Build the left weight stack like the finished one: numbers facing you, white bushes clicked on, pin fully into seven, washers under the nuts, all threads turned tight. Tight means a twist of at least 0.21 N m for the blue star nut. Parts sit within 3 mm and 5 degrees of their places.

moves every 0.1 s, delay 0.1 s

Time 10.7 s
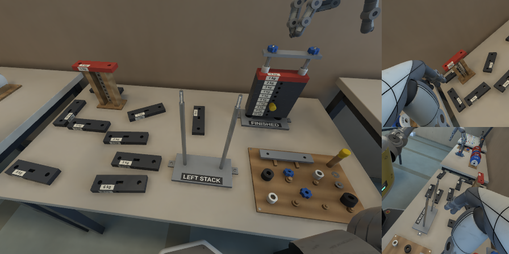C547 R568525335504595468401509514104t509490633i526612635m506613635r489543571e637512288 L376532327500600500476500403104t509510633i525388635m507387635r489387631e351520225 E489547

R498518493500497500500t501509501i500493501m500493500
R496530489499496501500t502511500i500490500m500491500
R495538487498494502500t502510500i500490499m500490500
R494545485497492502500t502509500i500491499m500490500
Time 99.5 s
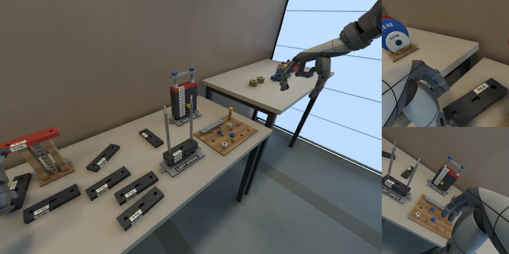C536 R582550365500600500441500581061t512512634i526590636m507590636r489543571e643519273 L345626323492594534597500524061t512488634i525411635m507411635r489456572e346568229 E489536

L496497502498518500500e498481489
L497498503498519500500
L497498503497519500500
L496500502497519500500
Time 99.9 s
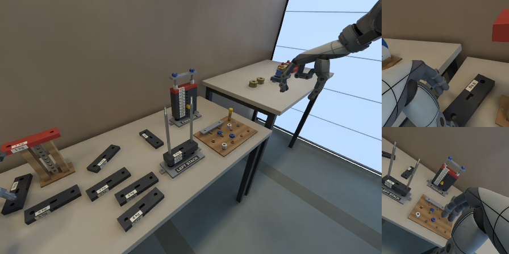C536 R582551365500600500441500581061t512512634i526590636m507590636r489543571e643519273 L344627325499595532600500501062t512488634i525411635m507410635r489456572e346564225 E489536

L497499503498519500500
L497498503498519500500
L497498502498519500500
L498498503498519501500
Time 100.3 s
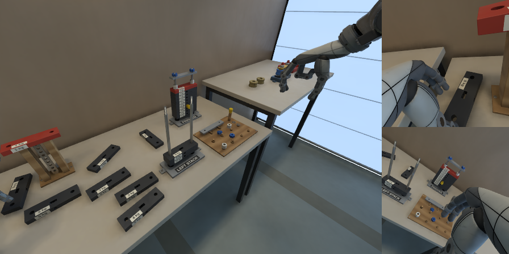C536 R582551365500600500441500581061t512512634i526590636m507590636r489543571e643519273 L343627326507596526596500473062t512488634i525411635m507410635r489456572e346558221 E489536

L498499503498519501500
L498499503498519501500
L497499502498519501500
L498499502498519502500
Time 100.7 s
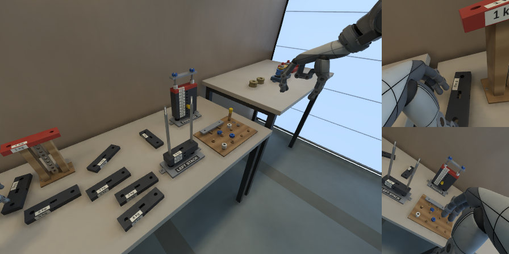C536 R582551365500600500441500581061t512512634i526590636m507590636r489543571e643519273 L342627328513597519583500445062t512488634i525411635m507410635r489456572e346552218 E489536

L498499502498519502500
L498498502498519502500
L499498503498518502500
L499499503498518502500
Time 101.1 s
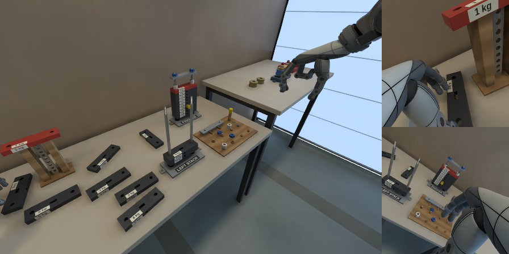C536 R582551365500600500441500581061t512512634i526590636m507590636r489543571e643519273 L341627329514598512565500424062t512488634i525411635m507410635r489456572e346549218 E489536

L499499503499519502500
L498498502499519502500
L499499502499519503500
L499498502499519503500
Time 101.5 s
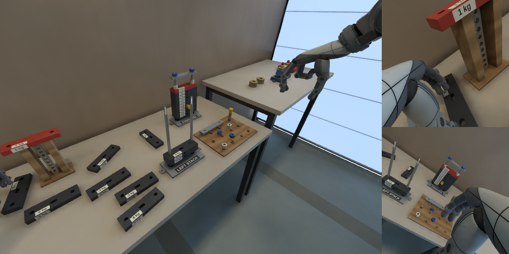C536 R582551365500600500441500581061t512512634i526590636m507590636r489543571e643519273 L340627330514599506542500409062t512488634i525411635m507410635r489456572e346547219 E489536

L499499502499519503500
L498499502499519503500
L499499502499519503500
L499499502499519503500
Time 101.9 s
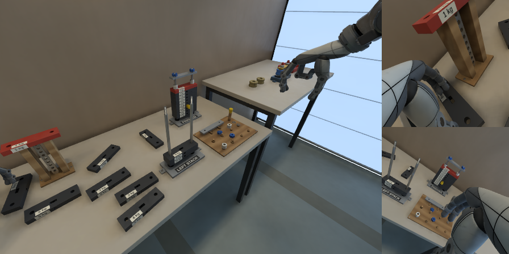C536 R582551365500600500441500581061t512512634i526590636m507590636r489543571e643519273 L340627331511599502519500402062t512488634i525411635m507410635r489456572e346547221 E489536

L500499502500519503500
L500499502500519503500
L499499502500519503500
L499499502500519503500
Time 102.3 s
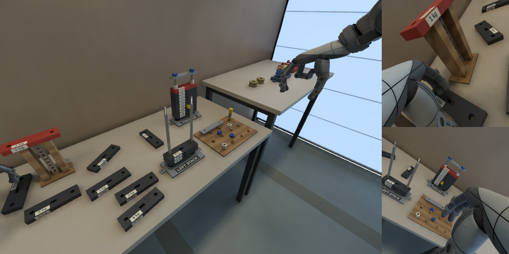C536 R582551365500600500441500581061t512512634i526590636m507590636r489543571e643519273 L339627332507600499492500400062t512488634i525411635m507410635r489456572e346548224 E489536

L499499502501519503500
L499499502501519503500
L499499502501519503500
L499498502501519503500
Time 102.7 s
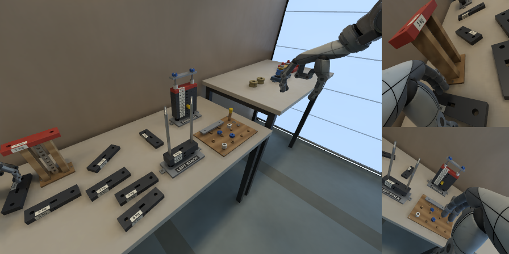C536 R582551365500600500441500581061t512512634i526590636m507590636r489543571e644519272 L338627333502600499462500407062t512488634i525411635m507410635r489456572e346553229 E489536

L499499502501519503500
L499499502501519503500e501510516
L499499502502519503500
L499499502502519502500
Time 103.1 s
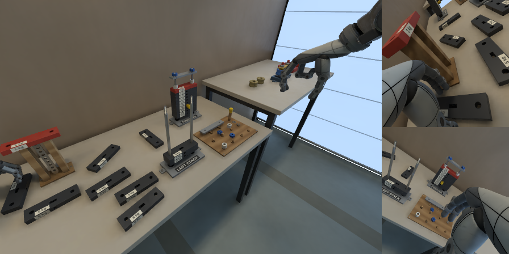C536 R582550365500600500441500581061t512512634i526590636m507590636r489543571e644518273 L338626334498600501441500419062t512488634i525411635m507410635r489456572e346556233 E489536

L498499502502519502500
L498500503501519502500
L498500503501517502500
L499499502502514502500
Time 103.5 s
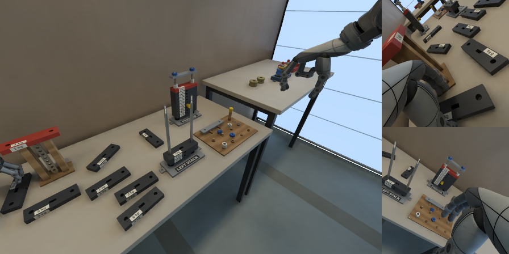C536 R582550365500600500441500581061t512512634i526590636m507590636r489543571e644519273 L337626336496600505420500441062t512488634i525411635m507410635r489456572e348561242 E489536

L499499501502512502500
L498499501501510501500
L499499501500507500500
L500499501
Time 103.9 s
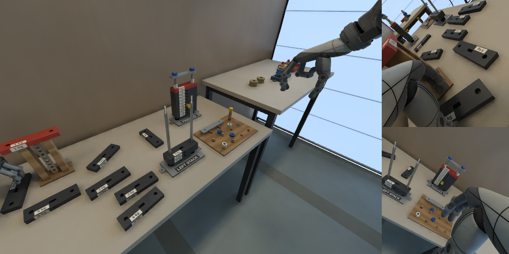C536 R582550365500600500441500581061t512512634i526590636m507590636r489543571e643519273 L336626337496600507412500452062t512488634i525411635m507410635r489456572e348563245 E489536

hold
hold
L503506500501500501500t500498500i500501500m500501500
L505513501t500496500i500502500
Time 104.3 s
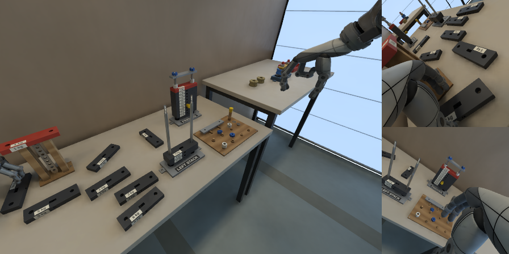C536 R582550365500600500441500581061t512512634i526590636m507590636r489543571e643519272 L336627337496600508411500454061t512488634i525411635m507411635r489456572e349564247 E489536

L506521502t501490500i500505501m500504500r500500498
L506524502t500498500i500501500m500501500r500501500e503510506
L504522501t500502500r500500501
L502516500r500500501
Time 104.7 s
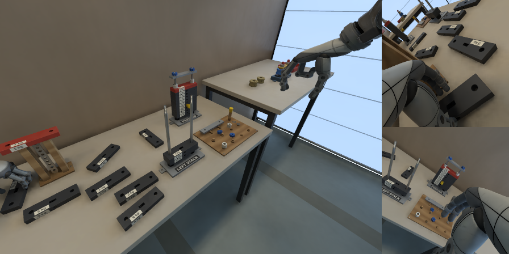C536 R582550365500600500441500581061t512512634i526590636m507590636r489543571e644519272 L338637338495600508411500454054t513483634i525413635m507413635r489457571e350568248 E489536

L501508499
L501502499
hold
L501499499
Lt500498500i500502500m500502500
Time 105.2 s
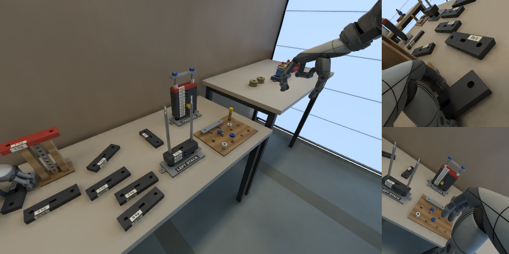C536 R582550365500600500441500581061t512512634i526590636m507590636r489543571e643519272 L338639338495600508411500454057t513486634i525413635m507412635r489457572e350569248 E489536

Lt501495500i500505500m500505500
Lm500505500
Lt501496500i500504500m500505500
Lt500501500i500504500m500505500
Lm500501500
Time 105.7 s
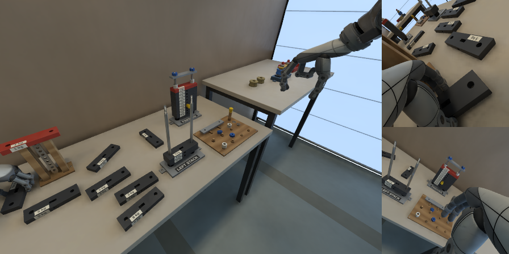C536 R582550365500600500441500581061t512512634i526590636m507590636r489543571e643519272 L338639338495600508411500454048t513482634i525417635m507418635r489457572e350569248 E489536

Lt500492499i500502500m500503499r500500499
Lt502476496i499510499m500511497r500500497
Lt504462489i499518496m499518494r500500497
Lt504460487i498521495m499520493r500500497
L501498499t504459485i498523494m499523492r500500497
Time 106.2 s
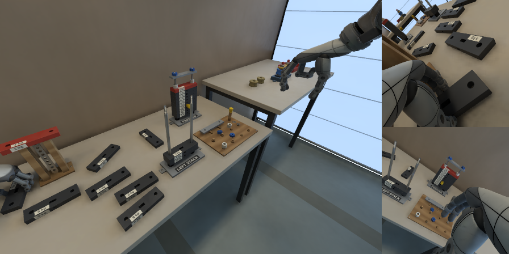C536 R582550365500600500441500581061t512512634i526590636m507590636r489543571e644519272 L338639338496600508411500454043t514479634i525419635m507419635r489457568e350570248 E489536

L501491499t504460486r500500497
L500483498t504460486r500500497
L498472493500498501500t504460486r500499497
L497464485500496501500t504459485r500499497
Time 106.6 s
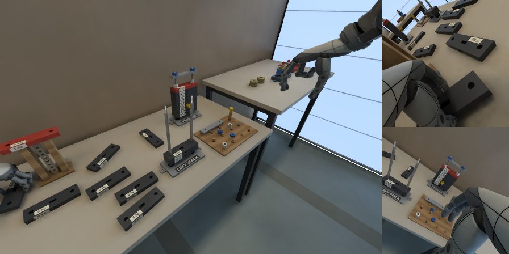C536 R582550365500600500441500581061t512512634i526590636m507590636r489543571e644519272 L338636337496600508411500454043t514479634i525420635m507419635r489456565e350568247 E489536

L495454476501494500500t504459485r500499497
L493451470501493500500t504459485
L492450467500491500500t504459486r500499498
L495451468500490500500t503460486e498459466
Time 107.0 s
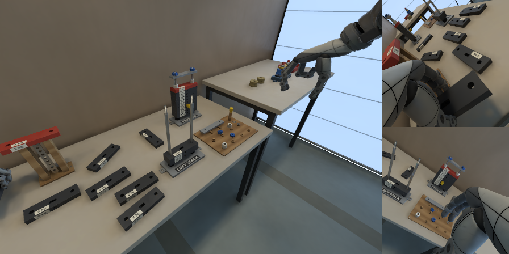C536 R582550365500600500441500581061t512512634i526590636m507590636r489543571e644519272 L335618326494600507417499444042t514478634i525420635m507419635r489455561e346553231 E489536

L504450474500489500500t503459486i498521495r500498499e502456468
L516450481500488500500t503459485e505457472
L530453491500487500500t503459485
L539458500500487499500t503459485
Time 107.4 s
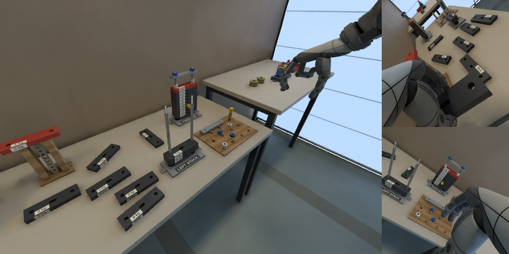C536 R582550365500600500441500581061t512512634i526590636m507590636r489543571e644519272 L338601318492600506426499432042t514479634i526420635m507420635r489453560e348539220 E489536

L546464508500486499500t503459485
L547468512501486500500t503459485
L549472515501486500500t503460485
L549474516501485500500t503460486
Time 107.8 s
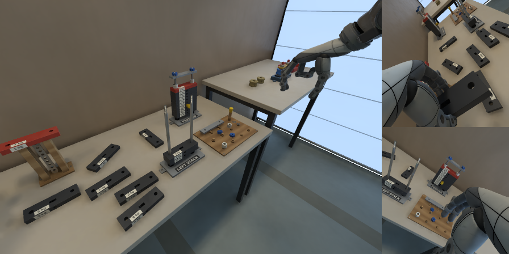C536 R582550365500600500441500581061t512512634i526590636m507590636r489543571e644519272 L356588322491600505441499419042t514478634i526420635m507419635r489453560e350529214 E489536

L549477518500484499500t503460486
L550477519501484499500t503460486i498522494
L550479520501484500500t503460486
L550480520501484500500t503460486
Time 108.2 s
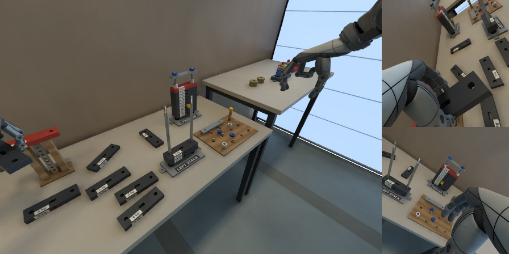C536 R582550365500600500441500581061t512512634i526590636m507590636r489543571e644519272 L376580330490600503461499408042t514478634i526420635m507419635r489453560e349532219 E489536

L550481521501483499500t503460486e498525551
L550482522501483499500t503460486e502524558
L550482522500483500500t503460486e508518565
L550482521500484500500t503460486
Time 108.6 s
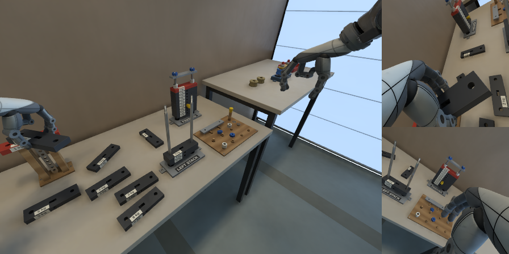C536 R582550365500600500441500581061t512512634i526590636m507590636r489543571e644519272 L399573340490600500487499401042t514478634i526420635m507419635r489453560e349544245 E489536

L550482522500484500500t503460486
L549483521500484500500t503460486
L549483521500484500500t503460486
L550483521501484500500t503460486
